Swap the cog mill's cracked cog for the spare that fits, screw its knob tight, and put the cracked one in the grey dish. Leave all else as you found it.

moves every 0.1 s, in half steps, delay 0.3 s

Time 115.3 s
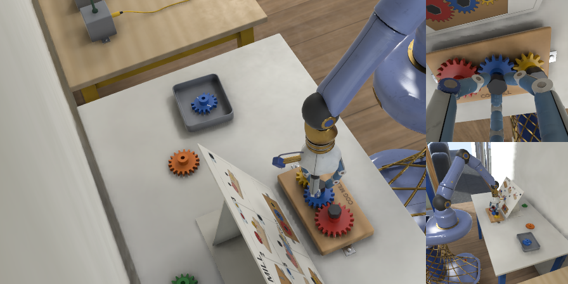C551 R522808464500600499544500590023t500481646i517510646m483509646e573686487

R500500500502532501500t500499500i501501500m499500500
R500500500t500498500i501501500m499500500
Rt500498500i501501500m498501500
Rt500496500i503502500m496502500
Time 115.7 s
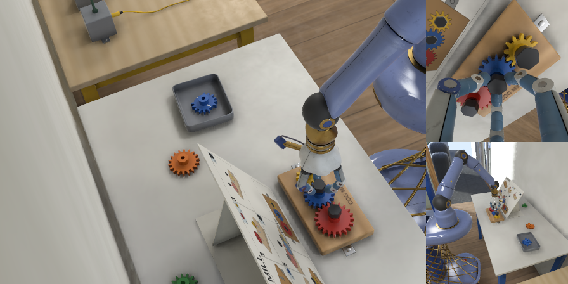C551 R522807464500600500585500553026t500479646i519510646m482510646e577688483

Ri502502500
hold
R500498500500488500500t500498500i501501500m498501500
R500496500500466500500i502501500m499501500
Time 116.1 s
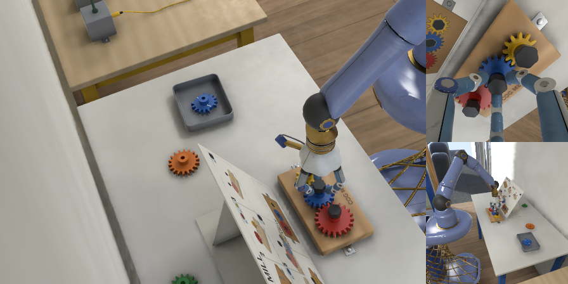C551 R522807464499600500586500552032t500476646i521512646m479512646e578688482

R499496502500440500500
R500496500500416500500
R502494501501400498500
R502494501501394498500
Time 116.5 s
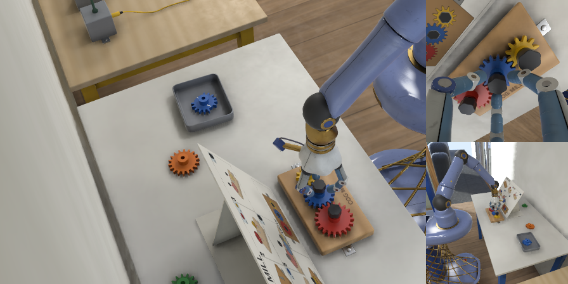C551 R522807464500600500575500566036t500474646i522513646m477513646e577688483

R499496502500394500500
R499498502500396500500
R500500500500396500500
R500500500500396500500
